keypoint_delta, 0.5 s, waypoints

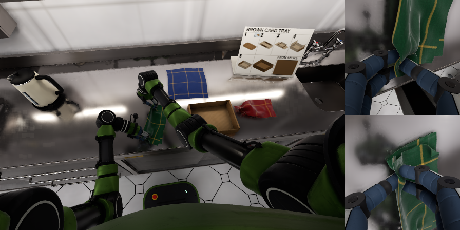R -113 801 506, 30 95 -6, 93 -31 -19, 0, tips 0 -8 145, 12 5 144, -12 5 145. L -154 801 305, 32 95 4, 93 -31 -19, 0, tips 0 4 143, 12 -8 146, -12 -7 148. Base. Camera 847, 0 88 48, 100 0 0

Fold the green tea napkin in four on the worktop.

R481515503494501502494503502t500507497i500496498m500495499 L483514511490505490490503490t500498499i500504499m500509496 B500499500
